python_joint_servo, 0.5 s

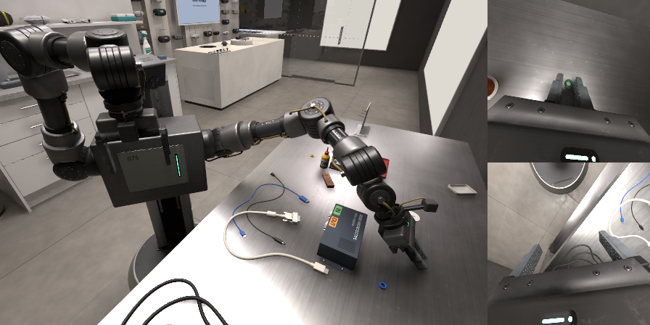R joints 168 -6 -127 84 -44 81 -171, 387 1 243, 0 0 -100, 0 100 0, 110. L joints -50 133 37 74 -55 -9 -28, 675 628 16, 54 45 -71, 64 -77 0, 22. Torso joints 462. Base. Camera 896 91 544, -80 25 -54, 30 96 0
right.servo_j([2.926, -0.104, -2.224, 1.469, -0.773, 1.415, -2.991])
right.gripper.move(0.110)
left.servo_j([-0.864, 2.316, 0.640, 1.293, -0.956, -0.151, -0.481])
left.gripper.move(0.022)
torso.move(0.462)
base.move(0.000, 0.000, 0.000)

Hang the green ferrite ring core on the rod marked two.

right.servo_j([2.927, -0.102, -2.222, 1.471, -0.773, 1.414, -2.990])
left.servo_j([-0.828, 2.311, 0.636, 1.301, -0.980, -0.138, -0.485])
left.gripper.move(0.000)
